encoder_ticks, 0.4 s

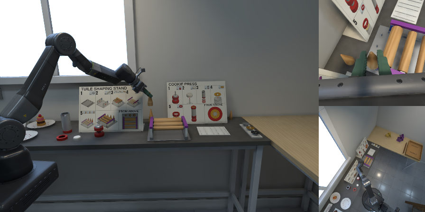R joints 30 47 66 -39 32 -125, 644 -483 234, 37 -60 -71, -85 -53 1, 20. Torso joints 480. Base. Camera -598 -701 496, 96 12 -26, 12 -99 -2
2390,2580,2801,1600,2413,630,20,480,0,0,2048

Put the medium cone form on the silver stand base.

2435,2718,2657,1640,2390,563,0,480,0,0,2048
